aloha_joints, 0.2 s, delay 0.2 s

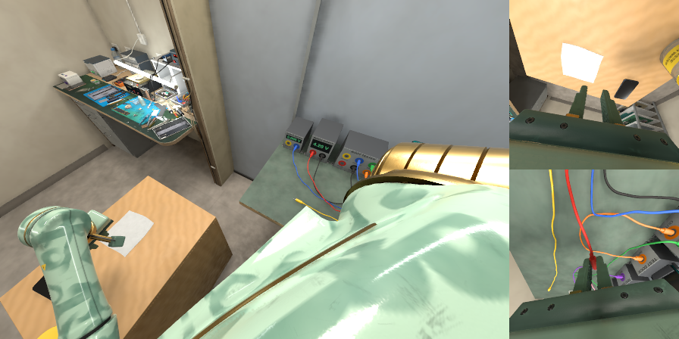R joints -27 5 67 121 55 -130 119, 5 -588 122, -26 -31 -92, 76 -65 0, 10. L joints 21 -2 -11 100 29 -123 78, 502 207 144, 36 19 -91, -48 88 -1, 26. Torso joints 430. Base. Head -40 52. Camera 95 -49 661, 47 -40 -78, -64 -77 0
[0.374, -0.042, -0.193, 1.745, 0.500, -2.139, 1.368, 0.23, -0.468, 0.087, 1.164, 2.119, 0.958, -2.275, 2.083, 0.09, 0.430, 0.000, 0.000, 0.000, -0.698, 0.902]

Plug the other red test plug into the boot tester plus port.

[0.374, -0.042, -0.193, 1.746, 0.500, -2.140, 1.368, 0.23, -0.471, 0.209, 1.015, 2.093, 0.951, -2.163, 1.916, 0.00, 0.430, 0.000, 0.000, 0.000, -0.698, 0.902]
